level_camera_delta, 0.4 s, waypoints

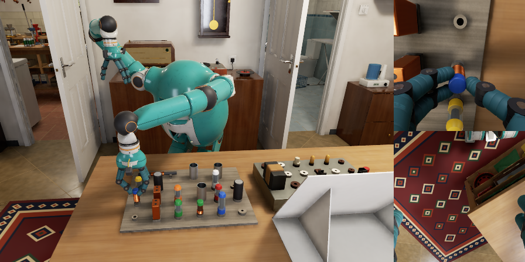R -380 295 1232, 0 100 0, 89 0 -46, 126, tips 0 -75 146, 12 74 147, -12 74 147. L -201 535 715, 0 100 0, -100 1 -9, 11, tips 0 15 145, 12 -14 147, -12 -14 146. Base. Camera 610, 0 41 91, 100 0 0

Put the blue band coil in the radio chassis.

R500500500 L520440500500500500489t500480489i500517493m500516493
